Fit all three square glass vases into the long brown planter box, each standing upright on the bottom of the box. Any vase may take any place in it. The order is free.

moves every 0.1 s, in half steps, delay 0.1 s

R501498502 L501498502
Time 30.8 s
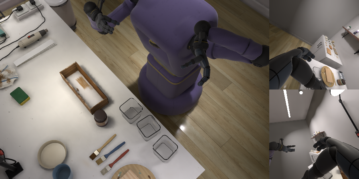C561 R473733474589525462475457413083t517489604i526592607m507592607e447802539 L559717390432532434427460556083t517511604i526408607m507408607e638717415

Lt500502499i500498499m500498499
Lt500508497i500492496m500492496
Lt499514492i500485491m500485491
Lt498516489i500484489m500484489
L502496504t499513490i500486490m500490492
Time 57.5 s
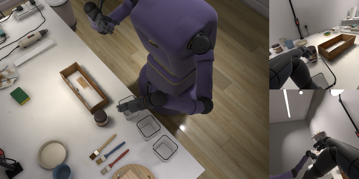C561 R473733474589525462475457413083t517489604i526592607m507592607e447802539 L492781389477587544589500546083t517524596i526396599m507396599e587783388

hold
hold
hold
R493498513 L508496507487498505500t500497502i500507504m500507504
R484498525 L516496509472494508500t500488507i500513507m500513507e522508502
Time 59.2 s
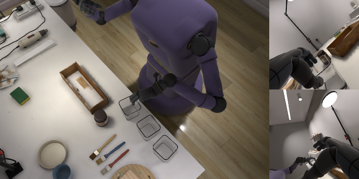C561 R445733507589525462475457413083t517489604i526592607m507592607e442800560 L502784393456587478577549540037t517487606i526434606m507434606e607786391

R475498534 Lt500497500i500503500m500501500
R484498525 Lt501487498i500509498m500505499
R493496513 Lt500497500i500502500m500501500
Lt500501500i500498500m500498500
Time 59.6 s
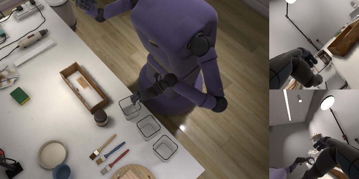C561 R440733514589525462475457413083t517489604i526592607m507592607e441798563 L502784393455587477577550539025t517480605i526439606m507439606e607786391

hold
hold
R501498502
hold
L502504504498498501500
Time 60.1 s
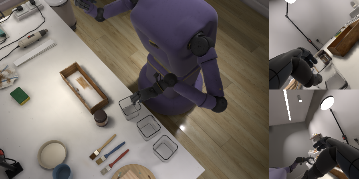C561 R440733514589525462475457413083t517489604i526592607m507592607e441798563 L502784393455587477577550539032t517483605i526436606m507436606e607786391

L506514506497496504500
L508522507497496506500
L508522507497496506500
L506516506497496504500
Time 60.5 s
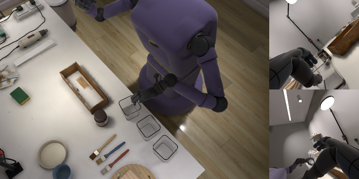C561 R440733514589525462475457413083t517489604i526592607m507592607e441798563 L503788394453585475575553540032t517483605i526436606m507436606e609789393

L502506504
L501500502
L503498501
hold
Lt500495500i500504500m500504500
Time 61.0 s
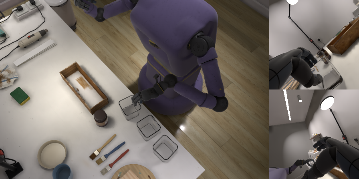C561 R440733514589525462475457413083t517489604i526592607m507592607e441798563 L503790394453584473574554541032t517483605i526436606m507436606e610790393

hold
Li500504500m500504500
Lt500496500i500504500m500504500
Lt500497500i500504500m500504500
Lt500497500i500504500m500504500
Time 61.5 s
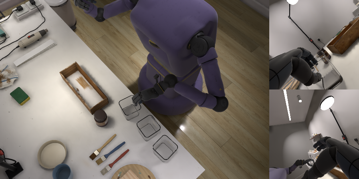C561 R440733514589525462475457413083t517489604i526592607m507592607e441798563 L503790394453584473574554541021t517478605i526441606m507441606e610790393

Lt499497500i500504500m500504500
Lt499497500i500504500m500504500
Lt500496500i500504500m500504500
Lt500496500i500504500m500504500
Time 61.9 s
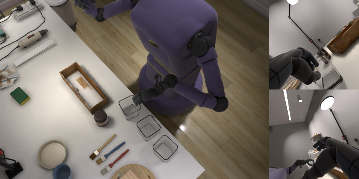C561 R440733514589525462475457413083t517489604i526592607m507592607e441798563 L503790394453584473574554541012t517474606i526447606m507447606e610790393

Lt500496500i500504500m500504500
Lt500496500i500504500m500504500
Lt500496500i500504500m500504500
Lt500496500i500504500m500504500
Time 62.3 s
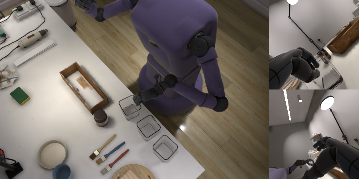C561 R440733514589525462475457413083t517489604i526592607m507592607e441798563 L503789394453584473574554541003t517470606i526451607m507451607e610790393

Lt500495499i500503499m500501500
Lt501485494i500509495m500505497
Lt503475488i500516490m500508495
Lt504473486i500518489m500510495
Li500519489m500511495
Lt503475487
hold
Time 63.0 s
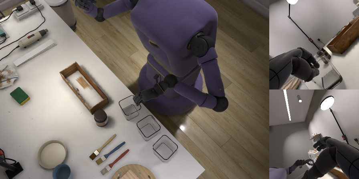C561 R440733514589525462475457413083t517489604i526592607m507592607e441798563 L503790394453584474574554541000t517466605i526452606m507452606e610790393

hold
L501494502t504474486i500520488
L501492502
L501488502
L503484501
L504480503
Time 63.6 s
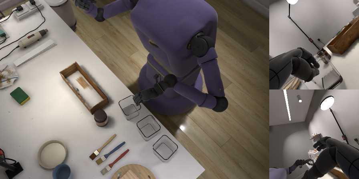C561 R440733514589525462475457413083t517489604i526592607m507592607e441798563 L503789394453584474574554541000t517467605i526452606m507452606e609790393

L504478503
L501478502
L501478502499500503500m500512494
hold
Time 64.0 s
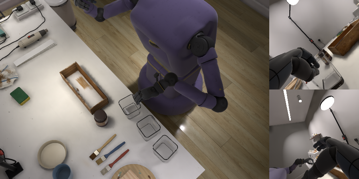C561 R440733514589525462475457413083t517489604i526592607m507592607e441798563 L503785394453584474574554541000t517466605i526452606m507452606e608788392

hold
L503494501
hold
L503492501
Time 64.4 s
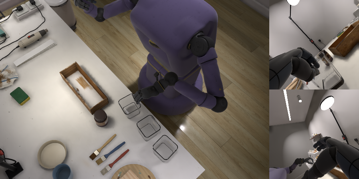C561 R440733514589525462475457413083t517489604i526592607m507592607e441798563 L503785394453584474574554541000t517467605i526452606m507452606e608788392

L500482504
L497466506
L493448508
L490432510499500503500
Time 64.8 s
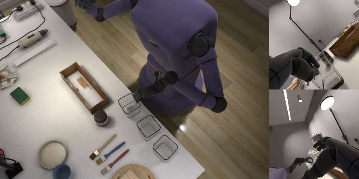C561 R440733514589525462475457413083t517489604i526592607m507592607e441798563 L502780395453584474574554541000t517467605i526452606m507452606e604787390

L478422518
L467420527
L449432536499498503500
L438450545497496504500
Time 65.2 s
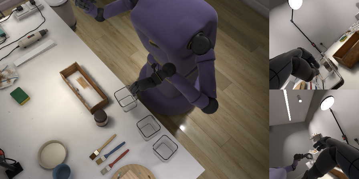C561 R440733514589525462475457413083t517489604i526592607m507592607e441798563 L496765399452584473573554541000t517467605i526452606m507452606e585782388

L428470552497494504500e381496518
L423484555498494505500e389498525
L422494558498494505500e408476522
L421498556498494505500e424452515
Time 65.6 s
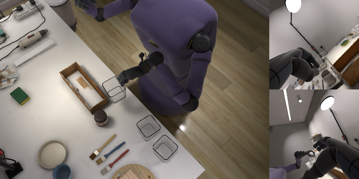C561 R439734514589525462475457413083t517489604i526592607m507592607e441798563 L479760410452583471570556544000t517467605i526452606m507452606e561779392

L423496555498494505500e431438519
L421496556500494504500t503474487i500521487m500513493e431434523
L422496558500494504500e429430533
L423498555498494505500e434432538
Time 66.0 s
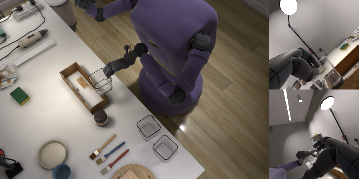C561 R440733514589525462475457413083t517489604i526592607m507592607e441798563 L461761422452582468567558547000t517467605i526452606m507452606e546764397

L423498555498494505500e436430546
L423498555500494504500e435432557
L424496557500494504500e436434568
L424496557498494505500e439438578
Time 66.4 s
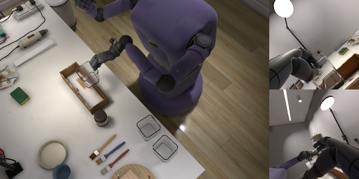C561 R439733514589525462475457413083t517489604i526592607m507592607e441798563 L444762434452580464563560550000t517467605i526452606m507452606e532749409

L424500554499494503500e443448585
L427502550499496503500e448476585
L438508545
L449514536
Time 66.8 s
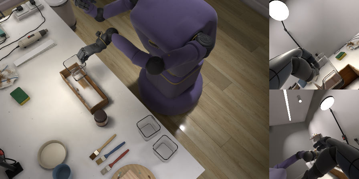C561 R439733514589525462475457413083t517489604i526592607m507592607e441798563 L427763445452579461560562551000t517467605i526452606m507452606e521742426

L469518523501500502500
L484516513
L497508506
L501500502
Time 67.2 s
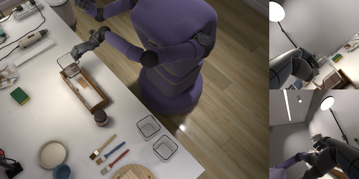C561 R439733514589525462475457413083t517489604i526592607m507592607e441798563 L420767449452579462560561552000t517467605i526452606m507452606e518745433

hold
hold
hold
hold
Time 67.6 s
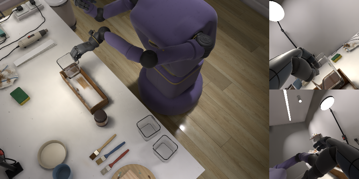C561 R439733514589525462475457413083t517489604i526592607m507592607e441798563 L420767450452579462560561552000t517467605i526452606m507452606e518745433

hold
L506494499
hold
hold
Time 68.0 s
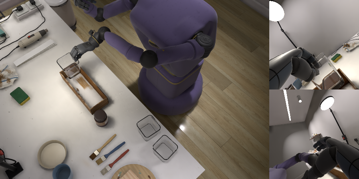C561 R439733514589525462475457413083t517489604i526592607m507592607e441798563 L420767449452579462560561552000t517467605i526452606m507452606e518745432

hold
L503506501498500501500
L501518502496500502500
L502534504496500500500
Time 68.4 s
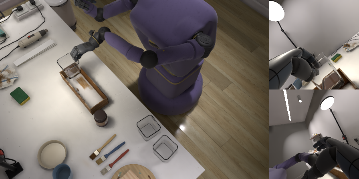C561 R439733514589525462475457413083t517489604i526592607m507592607e441798563 L420769449452579462560562551000t517467605i526452606m507452606e517747433

L502542504496500500500
L503546501
L504544500496500502500
L504542500
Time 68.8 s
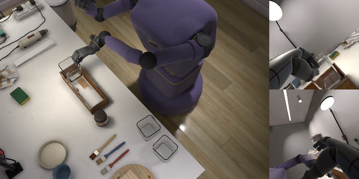C561 R439733514589525462475457413083t517489604i526592607m507592607e441798563 L420779450452578460560562550000t517467605i526452606m507452606e517752433

L503534501
L504524500t504474488i500521486
L504516500
L504512500
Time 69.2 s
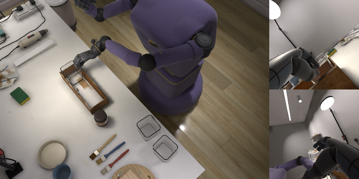C561 R439733514589525462475457413083t517489604i526592607m507592607e441798563 L420787450452578459560563549000t517467605i526452606m507452606e516755434

L503508501
L503502501
hold
hold
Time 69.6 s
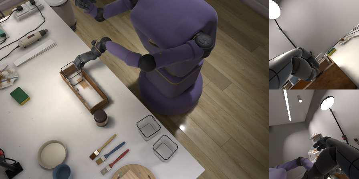C561 R440733514589525462475457413083t517489604i526592607m507592607e441798563 L420788450452578459560563549000t517467605i526452606m507452606e516756434

L502502499502500499500t502487495i500512494m500507497
L502500499t500501500i500501500m500501500
L502496499t500502500i500498500m500498500
L504494500t500504500i500496499m500496499
L504492500t500511500i500490499m500491499
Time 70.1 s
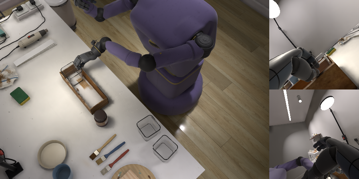C561 R439734514589525462475457413083t517489604i526592607m507592607e441798563 L420788450452578460560562550003t517468605i526450607m507450607e516756434

L504488500t500519500i500484499m500484499
R504496500 L506476499t500520500i500488500m500488500
L512464493t500518500i500494500m500494500
L526446481t500507500e514478470
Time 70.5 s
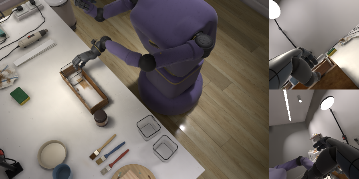C561 R439733514589525462475457413083t517489604i526592607m507592607e441798563 L420785450452578460560563550034t517485605i526436606m507436606e517753432

L542438468t500498500
L561454454t500495501
L576476443502502499500t500495501e552462423
L583492435503502496500e563464419
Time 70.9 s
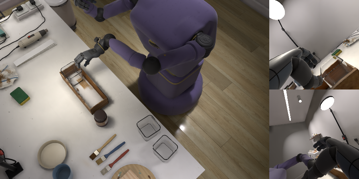C561 R440733514589525462475457413083t517489604i526592607m507592607e441798563 L430775442452578460560562550035t517486605i526436606m507436606e525746418

L587496433501502497500
L587500433501502497500
L587498433501502497500
L585498434503502496500
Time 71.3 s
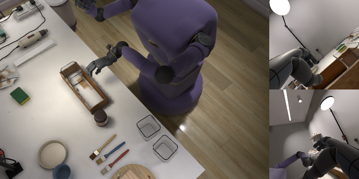C561 R439733514589525462475457413083t517489604i526592607m507592607e441798563 L448775427453580462562561549033t517484606i526436606m507436606e542742401

L586498436503502496500
L586498436503502496500
L587498433501502497500
L585500434501504497500
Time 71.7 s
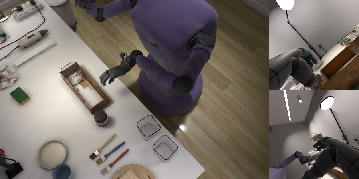C561 R440733514589525462475457413083t517489604i526592607m507592607e441798563 L467775413454581464565558549033t517484606i526436606m507436606e563742389

L585500434
L585498434504502498500
L585498434503502496500
L585498434
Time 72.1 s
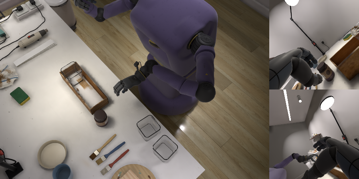C561 R440733514589525462475457413083t517489604i526592607m507592607e441798563 L485775399455583467567556549033t517484606i526436606m507436606e589745384

L587498433501502497500
L585500434503502496500
L586500436504502498500
L583500435502502499500
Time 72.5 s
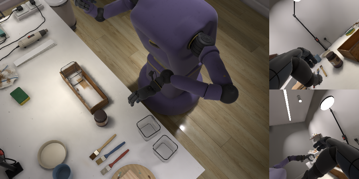C561 R440733514589525462475457413083t517489604i526592607m507592607e441798563 L503776384456584468569554548033t517484606i526436606m507436606e616750388

L580502437501502497500
L574508443
L567512451500500500500
L551510464
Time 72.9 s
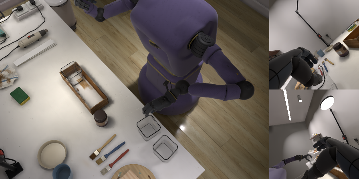C561 R440733514589525462475457413083t517489604i526592607m507592607e441798563 L520778371456585470570553548033t517484606i526436606m507436606e633756397

L532508476
L517504489
hold
L501496502
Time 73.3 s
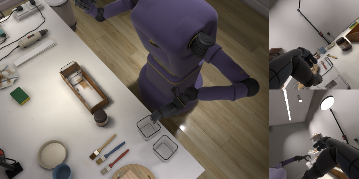C561 R440733514589525462475457413083t517489604i526592607m507592607e441798563 L526780367456585470570553548033t517484606i526436606m507436606e637758399

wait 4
L499496503
hold
L499498503
hold
